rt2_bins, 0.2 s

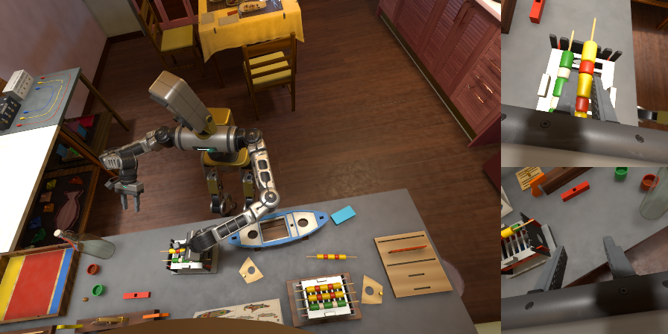R 421 -270 285, 68 -6 -73, -8 -100 0, 50. L 549 -28 179, 11 -70 -71, -99 -15 0, 18. Base. Camera 725 452 1226, -49 -20 -85, -15 98 -15

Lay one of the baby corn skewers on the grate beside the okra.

0 128 128 128 128 128 128 139 129 129 116 128 128 128 216 128 128 128
